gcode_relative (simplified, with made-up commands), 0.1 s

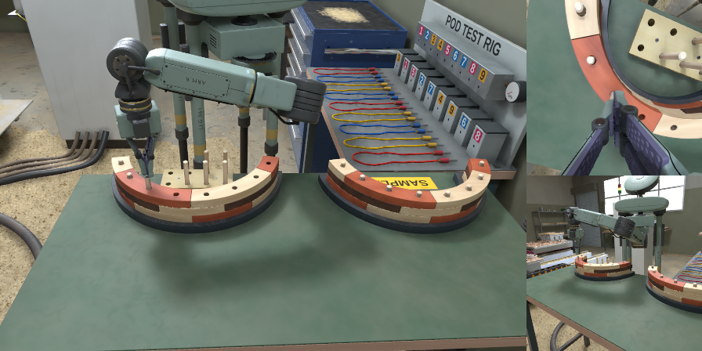R 466 -379 125, 0 0 -100, 5 100 0, 0. Base. Camera 1244 -490 636, -72 38 -58, 44 90 4

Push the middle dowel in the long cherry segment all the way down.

G91 G1 X-0.7 Y0.5 Z-6.5
